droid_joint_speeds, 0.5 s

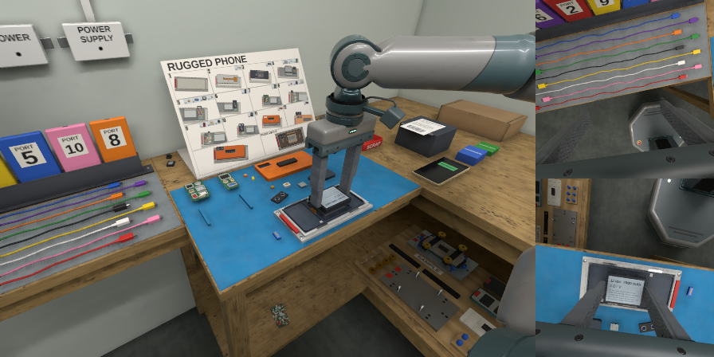R joints 138 64 -123 123 112 -89 49, 456 -366 47, 0 0 -100, -7 100 0, 71. L joints 145 35 -123 91 132 -94 44, 554 248 227, 0 0 -100, 0 -100 0, 128. Torso joints 461. Base. Head -28 34. Camera 132 -42 383, 73 -39 -56, -47 -88 0

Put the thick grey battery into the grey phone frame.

[-0.04, 0.03, -0.01, 0.03, -0.04, 0.04, 0.00, 0.48, 0.00, 0.00, 0.00, 0.00, 0.00, 0.00, 0.00, 0.00, 0.000, 0.000, 0.000, 0.000, 0.00, 0.00]
